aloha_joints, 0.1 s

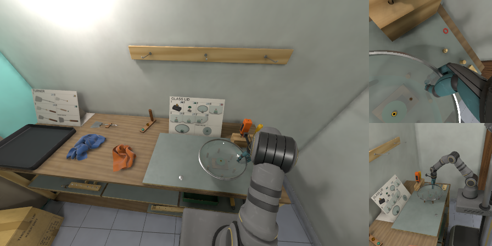R joints 8 35 -18 100 19 50 52, 459 -112 87, -3 67 -74, 3 -74 -67, 0, tips 12 40 102, 20 50 105, 4 50 104. Torso joints 527. Base. Camera 24 168 747, 74 8 -67, 11 -99 0
[0.136, 0.606, -0.308, 1.749, 0.329, 0.876, 0.908, 0.00, 0.012, 0.040, 0.102, 0.020, 0.050, 0.105, 0.004, 0.050, 0.104, 0.527, 0.000, 0.000, 0.000]

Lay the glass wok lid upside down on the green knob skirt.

[0.143, 0.621, -0.305, 1.751, 0.334, 0.860, 0.898, 0.00, 0.013, 0.060, 0.090, 0.018, 0.038, 0.099, 0.004, 0.037, 0.096, 0.527, 0.000, 0.000, 0.000]
